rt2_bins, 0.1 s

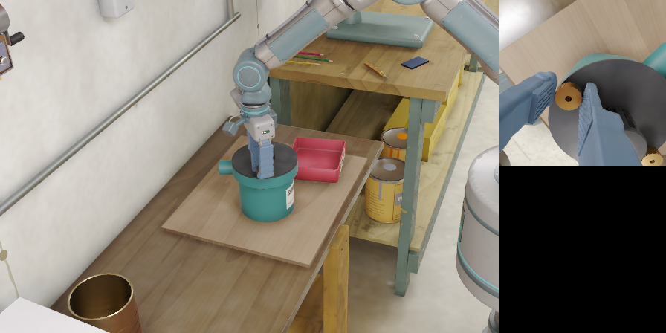R 606 203 170, -1 0 -100, 76 -65 -1, 29. Base. Camera -58 1294 1017, 45 -70 -55, -86 -50 -6

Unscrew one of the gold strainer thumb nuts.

0 127 128 128 128 128 114 254 128 128 128
